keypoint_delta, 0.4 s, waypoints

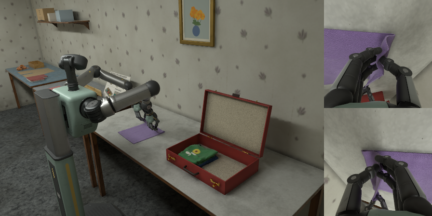R -104 881 1856, 19 93 32, -78 34 -53, 0, tips 0 -5 143, 23 2 145, 0 13 149, -23 1 145. L -206 880 2033, 30 95 -2, 75 -22 62, 3, tips 0 12 144, 23 0 145, 0 -9 148, -23 -2 145. Base. Camera 949, -2 36 93, 100 6 0

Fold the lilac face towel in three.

R472522481507496503515495508t500506497i500501500m500489495r500500500 L482510485497500501504498507t500493497i500500500m500510496r500502499
